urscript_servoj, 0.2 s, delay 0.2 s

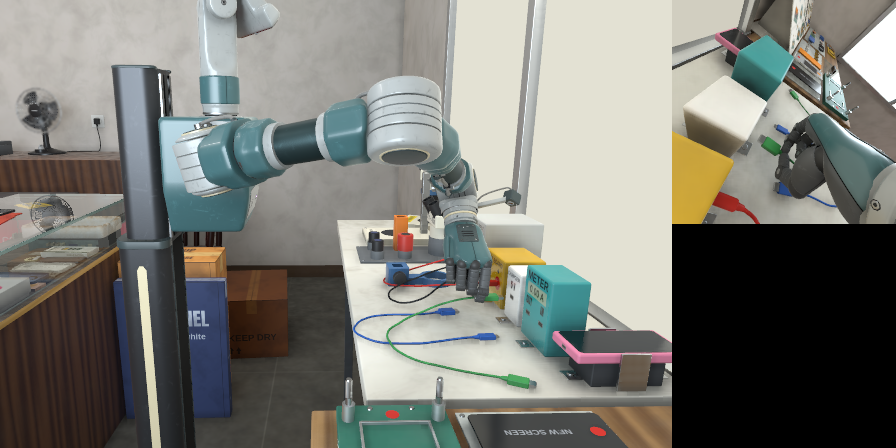R joints 105 33 -118 101 -96 103 -21, 516 -186 38, 3 -1 -100, -7 -100 1, 0, tips 18 40 106, 19 54 108, 6 44 63, -10 43 56, -22 42 51. Torso joints 581. Base. Camera 233 -970 358, 5 97 -22, 100 -5 1
servoj([1.8328, 0.5742, -2.0654, 1.7635, -1.6785, 1.7900, -0.3625])
rq_move(255)
set_thumb([0.018, 0.040, 0.106])
set_index([0.019, 0.054, 0.108])
set_middle([0.006, 0.044, 0.063])
set_ring([-0.010, 0.043, 0.056])
set_little([-0.022, 0.042, 0.051])
set_torso([0.581])
set_base([0.000, 0.000, 0.0000])

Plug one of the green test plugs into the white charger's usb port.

servoj([1.8336, 0.5817, -2.0589, 1.7328, -1.6993, 1.7531, -0.4933])
set_thumb([0.020, 0.055, 0.096])
set_index([0.022, 0.039, 0.098])
set_ring([-0.010, 0.044, 0.056])
set_little([-0.021, 0.041, 0.051])
